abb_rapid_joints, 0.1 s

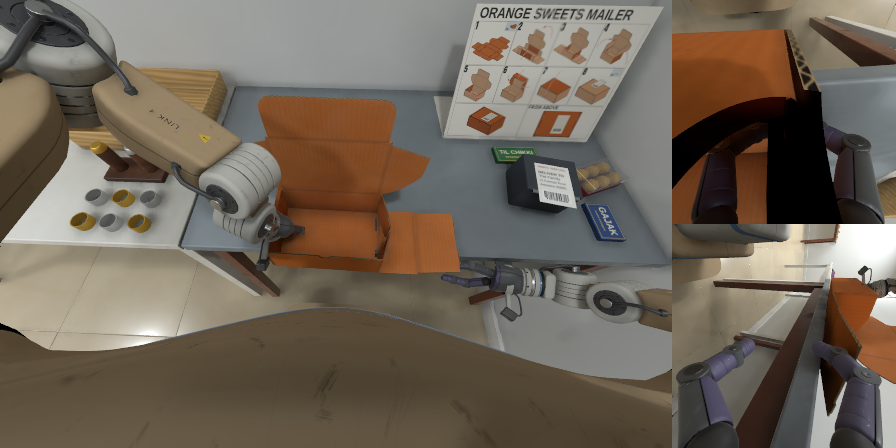R joints 32 66 -97 85 7 48 33, 254 -260 757, 19 92 -34, 7 33 94, 66, tips 0 -42 142, 0 41 143. L joints 93 6 -123 121 -69 -33 113, 327 141 802, 34 0 -94, 2 100 1, 4, tips 0 13 129, 0 -8 129. Torso joints 487. Base. Head 3 63. Camera 83 0 1336, 45 2 -89, 4 -100 0
T_ROB_R: MoveAbsJ [32.1,66.2,-97.1,85.3,6.9,48.1,32.8], vmax, fine, tool0;
T_ROB_R: g_MoveTo 65.8;
T_ROB_R: Set_thumb [0.0,-41.7,141.6];
T_ROB_R: Set_index [0.0,40.6,142.6];
T_ROB_L: MoveAbsJ [93.1,6.2,-122.9,121.4,-68.7,-33.2,112.9], vmax, fine, tool0;
T_ROB_L: g_MoveTo 4.4;
T_ROB_L: Set_thumb [0.0,12.6,128.9];
T_ROB_L: Set_index [0.0,-8.4,129.1];
Set_torso [487.0];
Set_base [0.0,0.0,0.0];
Set_head [2.5,63.2];

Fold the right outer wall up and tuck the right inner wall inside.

T_ROB_R: MoveAbsJ [34.6,72.1,-95.9,94.8,4.5,46.3,33.4], vmax, fine, tool0;
T_ROB_R: g_MoveTo 66.3;
T_ROB_R: Set_thumb [0.0,-41.8,141.6];
T_ROB_R: Set_index [0.0,41.2,142.6];
T_ROB_L: MoveAbsJ [92.2,6.0,-123.8,121.0,-68.4,-35.0,112.9], vmax, fine, tool0;
T_ROB_L: g_MoveTo 0.0;
T_ROB_L: Set_thumb [0.0,6.2,126.1];
T_ROB_L: Set_index [0.0,1.4,123.9];
